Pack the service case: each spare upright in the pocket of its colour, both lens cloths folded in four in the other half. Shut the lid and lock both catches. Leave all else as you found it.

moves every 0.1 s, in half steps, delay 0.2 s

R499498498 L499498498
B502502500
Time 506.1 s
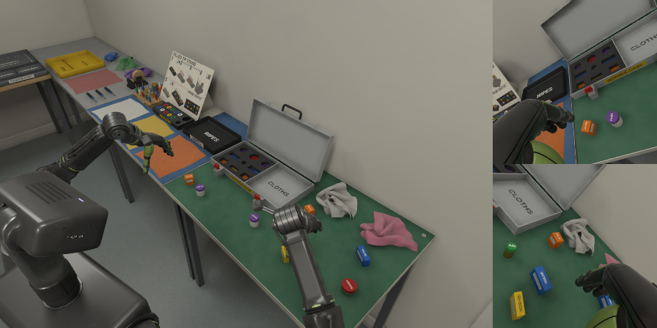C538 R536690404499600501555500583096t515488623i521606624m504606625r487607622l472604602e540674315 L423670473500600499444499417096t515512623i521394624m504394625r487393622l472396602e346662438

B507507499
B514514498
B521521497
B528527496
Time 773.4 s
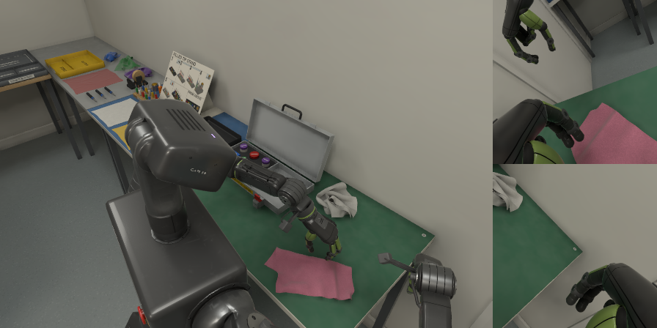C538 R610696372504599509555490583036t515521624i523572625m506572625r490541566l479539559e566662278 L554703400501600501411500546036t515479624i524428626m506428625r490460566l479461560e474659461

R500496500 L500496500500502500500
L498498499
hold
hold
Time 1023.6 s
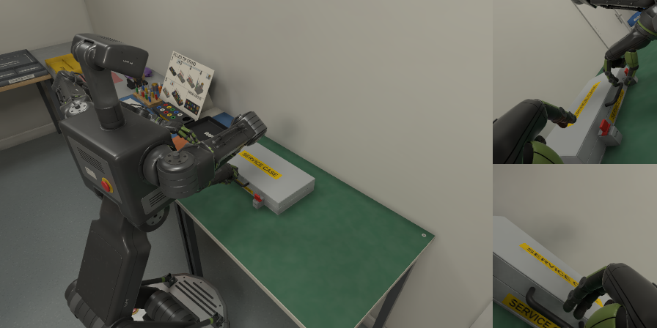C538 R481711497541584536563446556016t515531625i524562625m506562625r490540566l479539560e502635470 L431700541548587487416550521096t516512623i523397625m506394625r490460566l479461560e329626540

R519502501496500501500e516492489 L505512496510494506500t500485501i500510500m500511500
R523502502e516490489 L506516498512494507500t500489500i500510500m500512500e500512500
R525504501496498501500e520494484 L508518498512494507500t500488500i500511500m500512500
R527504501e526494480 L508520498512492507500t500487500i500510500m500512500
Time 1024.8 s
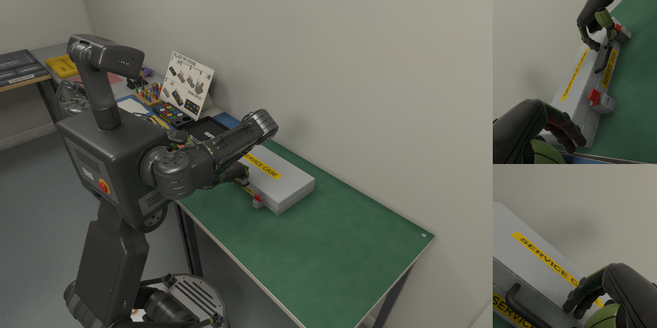C538 R492712499537588530563452561022t521525625i524561625m506562625r490540566l479539560e512630462 L433712541536592516408533519019t515470624i524436625m506435625r490460566l479461559e330635540

R559528511494502493500t490516498 L516524506515492508500t502483493i498510497m500509496r500500497l500500497e503534495
R563532510496504493500t489520497e511514489 L518522503515492508500t500501501i500498501m500499501r500500501l500500501e505534495
R507504502500500500500t486520497i500504500m500503501e495506505 L505494503493502498500t500498500i500501500m500501501r500500499l501500500e491488496
R503506503t484523496e487510514 Lt501489496i499506498m500505499r500499498l500499498
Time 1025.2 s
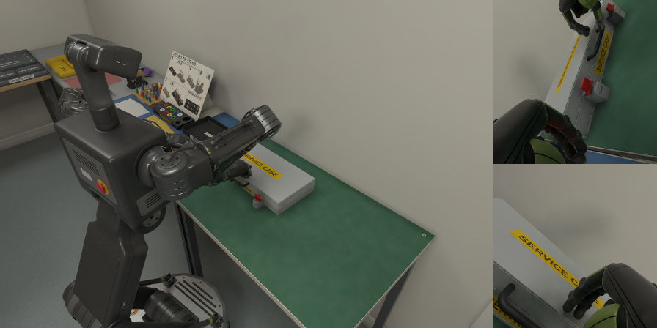C538 R494711499534590527563457564028t526518626i524561625m506562625r490540566l479539560e515625460 L435717541530591528405526517000t516455620i522446623m506445621r490460563l479461557e332642540

R507508509t486521494m500502500e484514517 Lt502483492i499509496m499509496r500500497l501500497
Rt492520494 Lt502487494i499506497r500500497l501500498
R517508502504502493500t493522494 Lr500500497l500499498
R517506502t495521494 Ll500500498
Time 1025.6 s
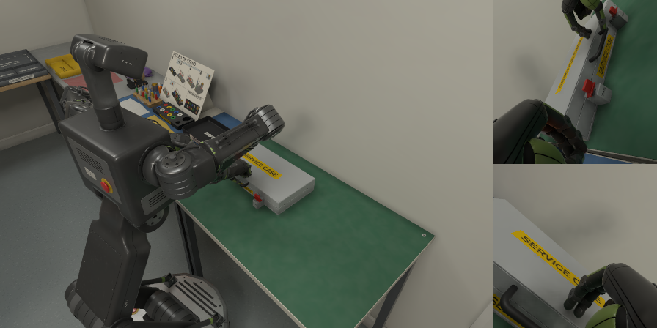C538 R493711499531591526564459565026t513524625i524565625m506564625r490540566l479539560e515624459 L435716542532592523406529517000t516453619i523446623m506447622r490459562l479460556e332641540

R517506502t497521494 Lt502490495i499506498r500499497l500500498
R513504503t498521494 Ll500499498
Rt499521494 Lt501491495r500499498l500499498
R511502503 L502500501i499506498r499499498
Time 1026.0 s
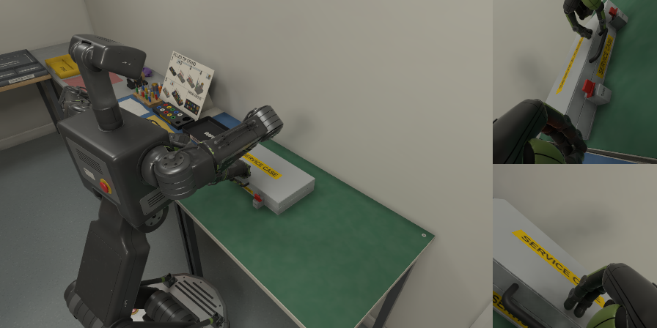C538 R492711499532591527564458564023t511527625i524565625m506565625r490540566l479539560e515625460 L435715541532592523406529517000t516452619i523445623m505447622r490459558l479460553e331641540

R511500503t500520494 Ll500499499
R509500502t501520494 Lr500499499
R499500498501502498500t504496502i500498500m500499500 L502498499t499521505i501488502m501487504r500502510l501502508
R496494495501508502500t504486505 L501494496498500501500
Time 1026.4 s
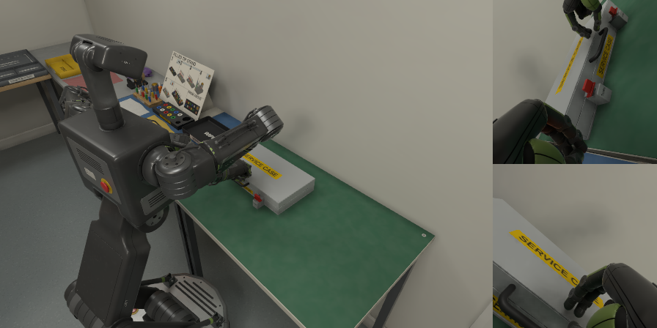C538 R494711499534590527564457564006t510544620i524565625m506565625r490540566l479539560e514625460 L435716542532592523406529517000t516452619i523445624m505447621r490458556l478458551e331641540

R498490492501518504500t503486504 L502490493496498499500i501490502m501490503
R501488489500526506500 L506488492494498500500
R503486489498530509500t501496501 L508488492492496500500
R506484490498532509500 L510486493489496499500i500501500
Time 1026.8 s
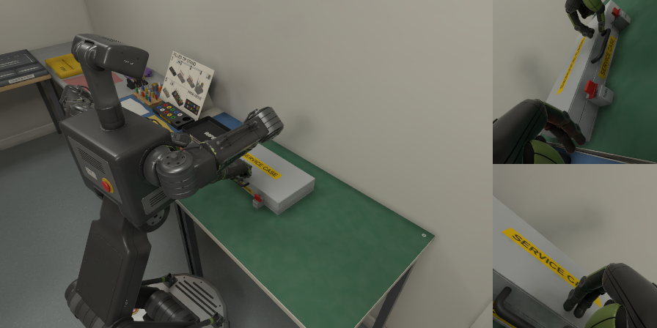C538 R493710498534591524570458557016t514533624i524563625m506564625r490540566l479539560e514626460 L436715542532592521406529515023t515472624i524433626m506435625r490460566l479461559e331640540

R506484490500534508500 L510486493489496499500
R503484489501534510500 L509486493489496499500t500499500
R503486489499534511500 L508486492491496498500
R503486489499534511500 L508486492491496498500
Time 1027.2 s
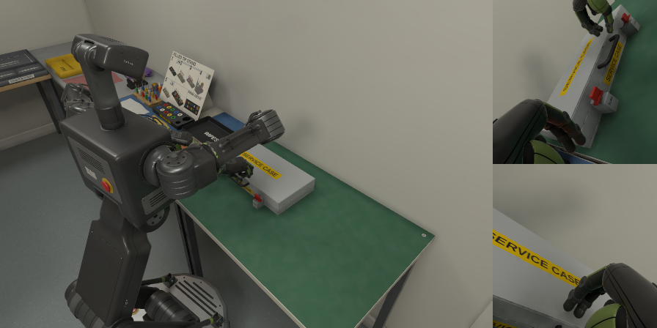C538 R494708496533593515585464539019t515530625i524563625m506564625r490540566l479539560e515628459 L438712540532594515405531510024t515473624i524434626m506435625r490460566l479461559e332639541

R503484489498534509500 L510486491489496499500
R505484488500534508500 L510486491489496499500
R505486488501534510500 L510486493489496499500
R506486490499534511500e500492500 L509486493491496498500
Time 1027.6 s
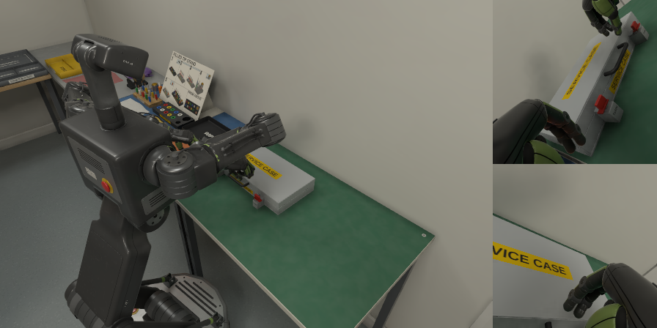C538 R495705495529595507594470519019t515530625i524563625m506564625r490540566l479539560e517629458 L439710539533594510406532506023t515472624i524434626m506435625r490460566l479461559e333638542

R508486490501534510500e497478505 L509488493491496498500
R508490490505534509500e497476503 L508490492491496498500
R509494489507534509500e498478501 L510492493492496500500
R509498487507534509500e500478500 L512494490496492499500
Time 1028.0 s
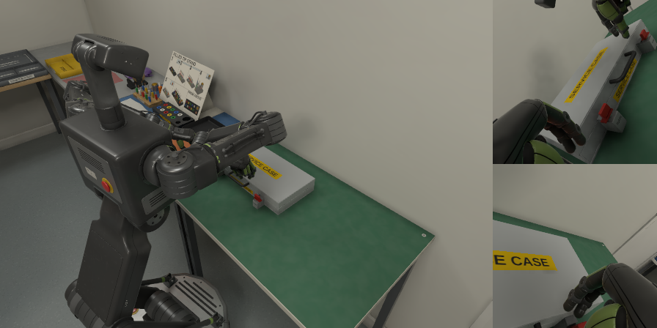C538 R496702492522598500597478491019t515530625i524563625m506564625r490540566l479539560e517628457 L442707538534594503406534500023t515472624i524434626m506435625r490460566l479461559e334637542

R511498489507534509500e501476498 L512494492499490498500
R509498487507534509500e499478498 L510496491501490498500
R509496487507534509500e501476496 L510496491501488498500
R509496489508534508500e504478493 L510498491502488499500
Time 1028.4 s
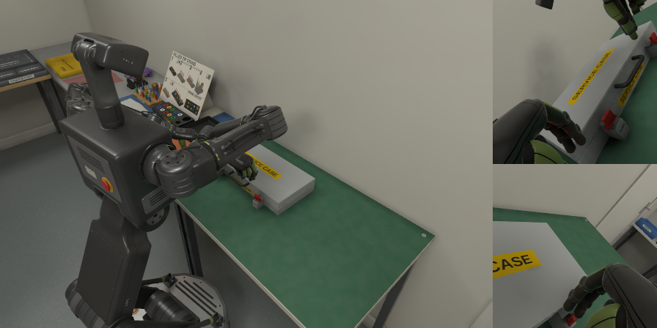C538 R498702490516599500593485466019t515530625i524563625m506564625r490540566l479539560e517623457 L444706537534594502406534493023t515472624i524434626m506435625r490460566l479461559e335639542

R511496489508534508500e509482487 L512498492502490499500
R511500487507534509500e512492484 L512498492501490498500
R511500487507534509500 L512498492499490498500
R509496489508534508500 L512496492499488498500
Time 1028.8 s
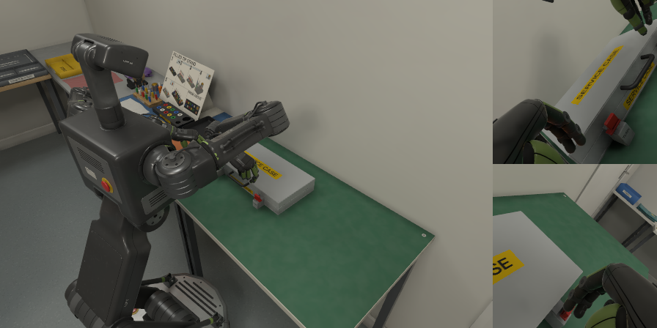C538 R500702488510600502582493443019t515530625i524563625m506564625r490540566l479539560e518618455 L447706535535594506407535486023t515472624i524434626m506435625r490460566l479461559e336643542

R509498487508534508500 L512498492501488498500
R509498487507532509500 L512500490501490498500
R509498487507532509500 L510498493502490499500
R509498487509534510500 L510498493502490499500
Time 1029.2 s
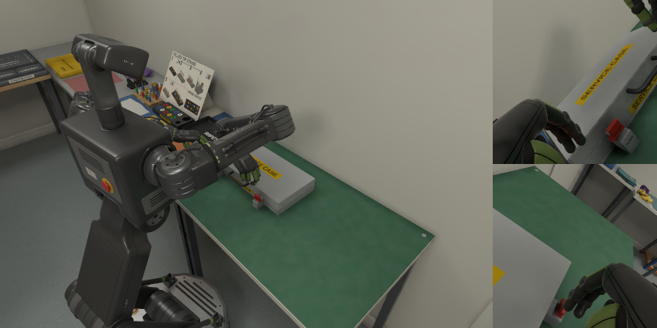C538 R502702486505600506565502424019t515530625i524563625m506564625r490540566l479539560e522619451 L449706534536593509410537478023t515472624i524434626m506435625r490460566l479461559e338648542

R509500487509534510500 L512498492501488498500
R509500487507534509500 L512500490501488498500
R509500487508534506500 L512498490499490498500
R508500490508534506500 L512498492500490500500
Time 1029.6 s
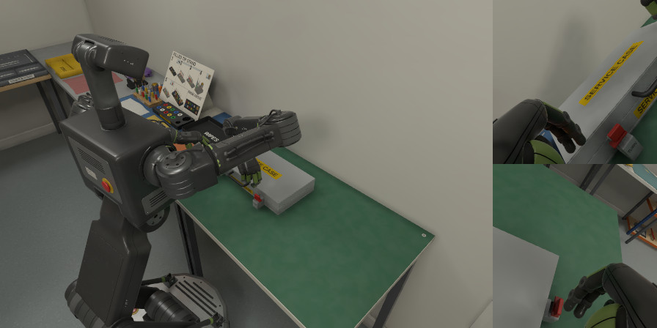C538 R503702484500599511543510410019t515530625i524563625m506564625r490540566l479539560e526620445 L452707533536593512412538471023t515472624i524434626m506435625r490460566l479461559e341652542

R506502490507534504500 L514500492502490499500
R506504492508534500500 L514500490502488499500
R504506491508534498500 L512502490500488500500
R504506493508534498500 L514502492500490500500
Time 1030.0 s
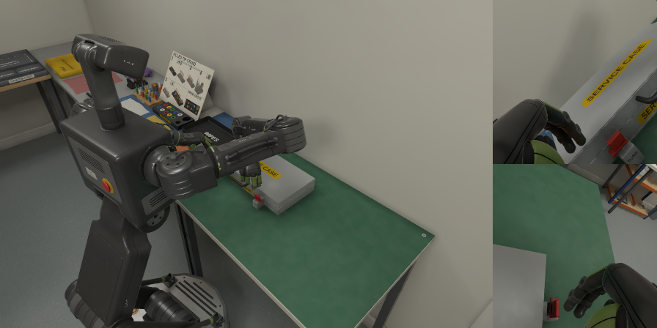C538 R505702483500599516519516403019t515530625i524563625m506564625r490540566l479539560e529622440 L455707532535592515415539465023t515472624i524434626m506435625r490460566l479461559e344656542

R504506493508534498500 L514502492500490500500
R504506493508536500500 L514502490500488500500
R502504493508536500500 L514502490500488500500
R504504493508534498500 L514502490502490499500
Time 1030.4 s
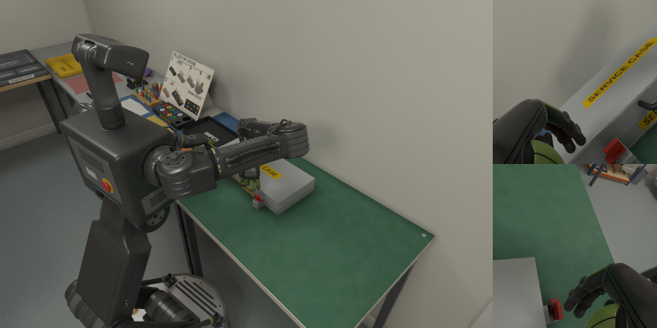C538 R506704482506598521493521403019t515530625i524563625m506564625r490540566l479539560e531624436 L458707531534592518418538458023t515472624i524434626m506435625r490460566l479461559e349660542

R502506493508534498500 L512502490502490499500
R502506493508534498500 L512502492500488500500
R502506493508534498500 L514502492500488500500
R505506495508536498500 L514502492500490500500
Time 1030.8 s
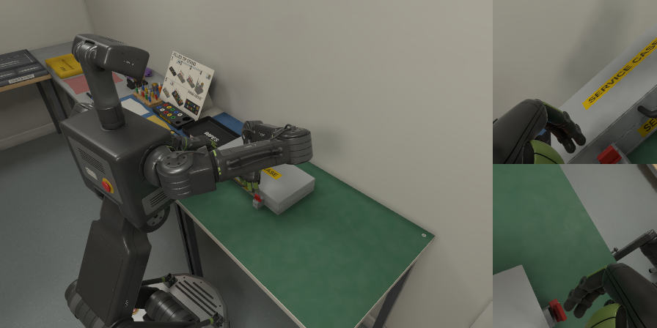C538 R507706481513596524468527409019t515530625i524563625m506564625r490540566l479539560e533625431 L460708529532592521422539451023t515472624i524434626m506435625r490460566l479461559e355665541

R505506495508536500500 L514502490500490500500
R502506493508534500500 L514502490500490500500
R502506493506532498500 L512502490502490499500
R503504495506528498500 L510502493502490499500
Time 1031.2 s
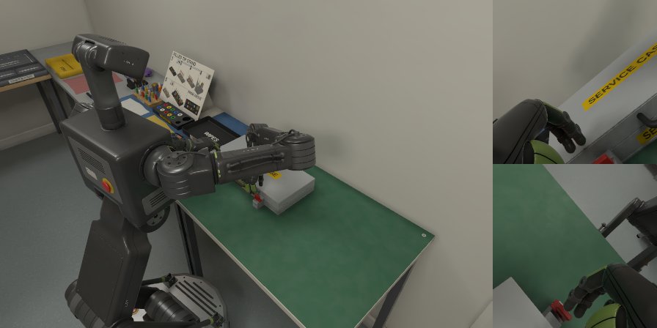C538 R509707480521595525446532422019t515530625i524563625m506564625r490540566l479539560e534627426 L464709528531592523426538445023t515472624i524434626m506435625r490460566l479461559e361670540

R501502498506524498500 L509502495500492500500
R499500498504518499500 L505500496500494500500
R499500498502512499500 L503498497500496500500
hold
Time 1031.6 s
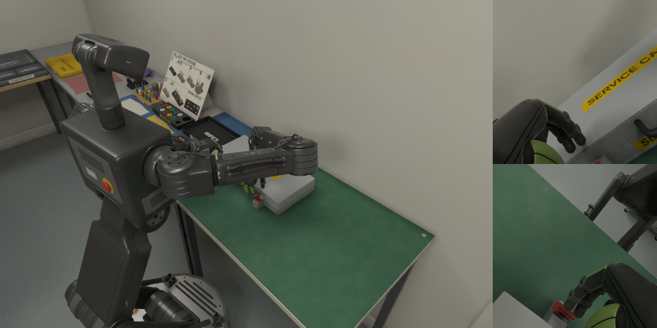C538 R510708479526594524432535436019t515530625i524563625m506564625r490540566l479539560e535628422 L466710527529592525430539440023t515472624i524434626m506435625r490460566l479461559e366673538

L499498498
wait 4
R498498499502500499500 L496500499
R496498499
hold
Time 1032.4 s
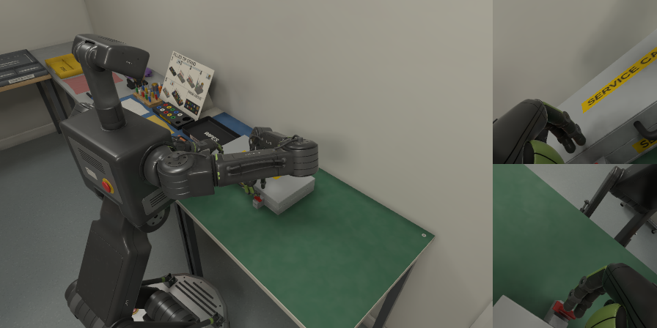C538 R510709479527593523430536438019t515530625i524563625m506564625r490540566l479539560e536628421 L467710527529592526430539439023t515472624i524434626m506435625r490460566l479461559e368674538

L498498499
hold
Rt500503500i500498500m500498500 Lt500498500i500503499m500502500
Rt500505499 Lt501497500i499504499
R497500497498500501500t500502500m500498500 L498500499t500499501i500502500
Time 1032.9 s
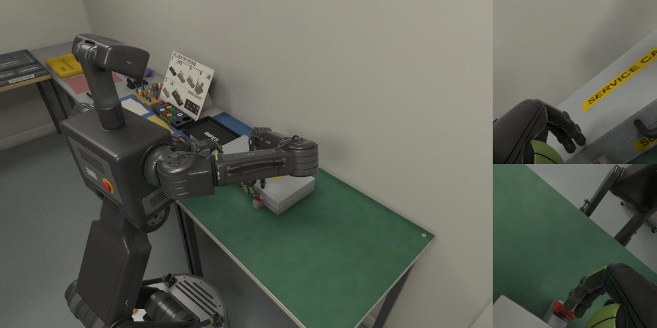C538 R510709479527593524430536439018t515530625i524563625m506563625r490540566l479539560e536628421 L466710527529592526430539439022t515472624i524434626m506435625r490460566l479461559e367674538

R495504495 L497502497499500502500t500497499i500502499m500502499r500500499
R492506494499500502500 L496502495497500503500t500499500i500499500m500501500r501500500
R492506494 L497502497i500499500m500500501
R494506493 L497504497498500501500m500499501
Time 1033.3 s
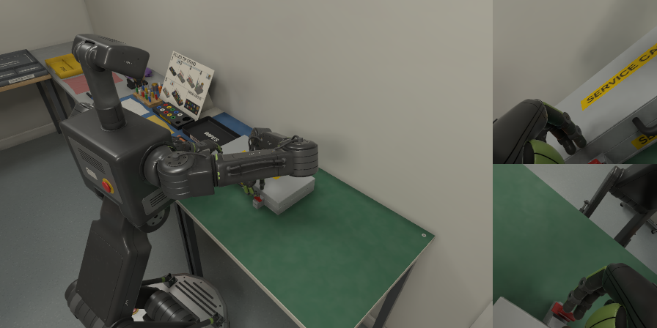C538 R509709479527594523430535438014t515533624i524561625m506561625r490540566l479539560e535628421 L466711526528593525430537439016t515469624i524438625m506438625r490460566l479461559e367674537

R496506495 L497506497r499500500
R497508497498500501500 L498508499
R498510499 L498510499
R498510499 L498510501
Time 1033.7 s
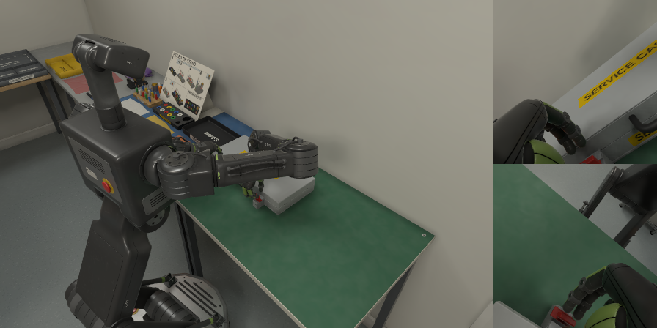C538 R508711478526594523429535438014t515533625i524561625m506561625r490540566l479539560e536629421 L466712526527593524430536439017t515469624i524437625m506437626r490460566l479461559e367674537

R500508500 L500508500
R500508500 L499508498
R498510499 L498510499
R498510499 L498510499
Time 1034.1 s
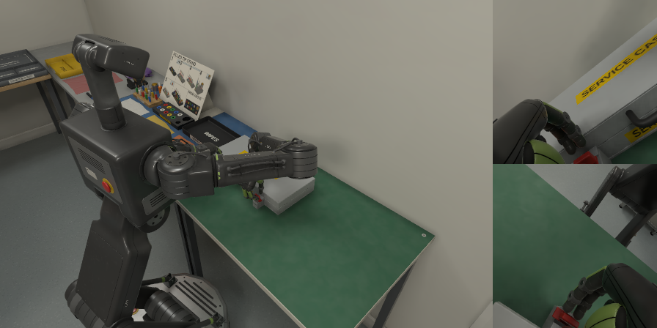C538 R508713478526594522429534438014t515533625i524561625m506561625r490540566l479539560e535631422 L466715526527593524430536439017t515469624i524437625m506437626r490460566l479461559e367675537

R498508499 L498508499
R499506498 L500508500m500499500
R500498500 L500498500
R498494501 L498498499m500498500
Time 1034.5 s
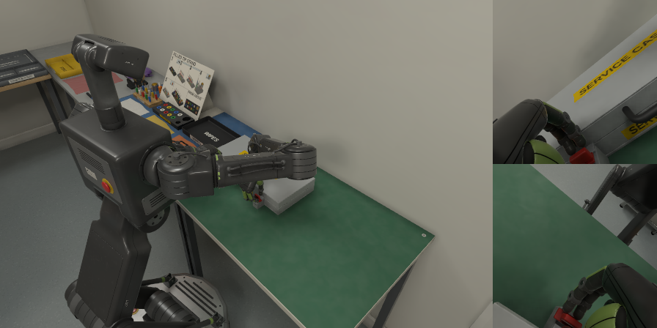C538 R508716478526594522429534438014t515533625i524561625m506561625r490540566l479539560e535632422 L465716526528593524430537439017t515469624i524437625m506438625r490460566l479461559e366676536

L498498501
hold
Lm500498501
hold
Lm501498501
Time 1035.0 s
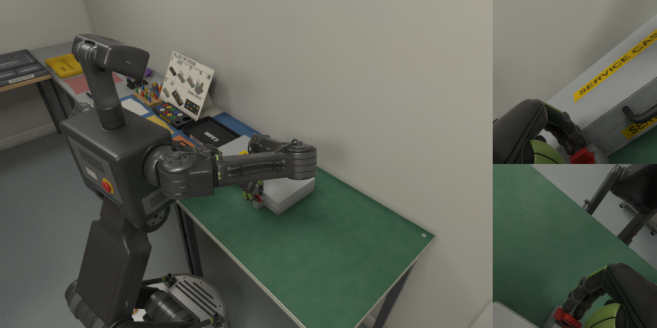C538 R508715478526594522429534438014t515533625i524561625m506561625r490540566l479539560e535632422 L465716526527593524430536439017t515469624i524437625m506438624r490460566l479461559e366676536

R499500498 Lm501498501
R499502498502498499500
R499504498 Lm500497501
R498504499
hold
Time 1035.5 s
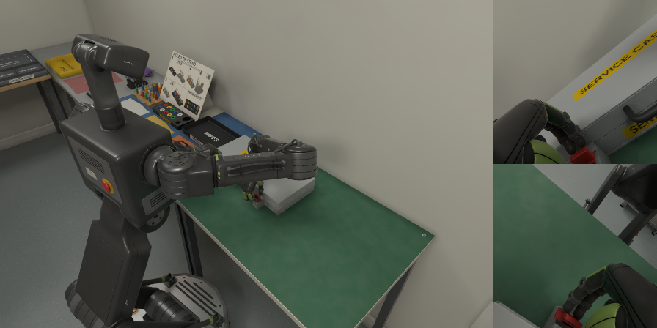C538 R508716478526594523430534438014t515533625i524561625m506561625r490540566l479539560e535632422 L465716526527593524430536439017t515469624i524437625m507437625r490460566l479461559e366676536

R500502500
Lm500497501
hold
Rt500505500
hold
Rt500505500
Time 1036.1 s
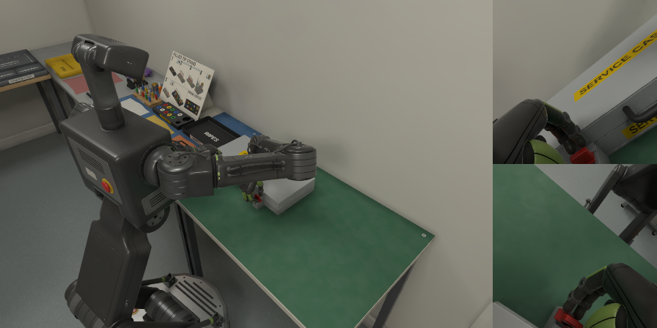C538 R508717478526594523430534438014t515533625i524561625m506561625r490540566l479539560e535632422 L465716526527593524430536439017t515469624i524437625m506437625r490460566l479461559e366676536

Rt500501499i500499500
Rt501507497i499496499m500497499r500500499l500500499
Rr500500498l500501498 Lm500497501
Rt500507498i499496499m500497499r500500497 Lm500497502
Rt500508498i499496499m500496499l500500498
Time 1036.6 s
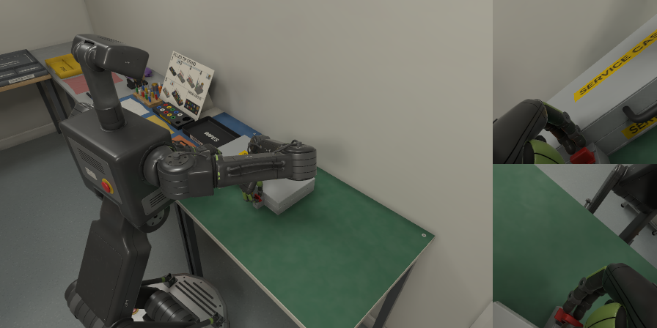C538 R508717478526594523430534438009t515537624i524561625m506561625r490540565l479539559e535632422 L465716526527593524430536439017t515469624i524437625m506437625r490460566l479461559e366676536

Rt501509497i499495498r500500497l500500498
Rt501510496m499495498l500500498
Rt501511496r500501498l500501498
Rt501512496i500495499m500494498r500501498l500501498
